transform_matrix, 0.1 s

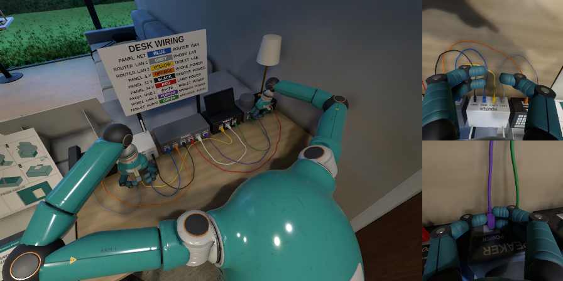R 564 -397 29, 14 12 -98, 4 99 13, 9, tips 0 -17 129, 12 7 131, -12 11 130. L 377 310 164, 1 0 -100, 2 100 0, 20, tips 0 19 129, 12 -18 131, -12 -18 131. Base. Camera -63 269 754, 60 -34 -72, -50 -87 -1
right matrix: -0.989 0.043 0.139 0.564 0.061 0.990 0.125 -0.397 -0.133 0.132 -0.982 0.029; gripper: 0.009; thumb: 0.000 -0.017 0.129; index: 0.012 0.007 0.131; middle: -0.012 0.011 0.130
left matrix: -1.000 0.022 0.005 0.377 0.022 1.000 -0.004 0.310 -0.005 -0.004 -1.000 0.164; gripper: 0.020; thumb: 0.000 0.019 0.129; index: 0.012 -0.018 0.131; middle: -0.012 -0.018 0.131
base: 0.000 0.000 0.000

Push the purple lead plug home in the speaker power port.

right matrix: -0.989 0.044 0.139 0.564 0.061 0.990 0.124 -0.397 -0.133 0.131 -0.982 0.028; gripper: 0.000; thumb: 0.000 -0.006 0.124; index: 0.012 0.001 0.126; middle: -0.012 0.002 0.126
left gripper: 0.021
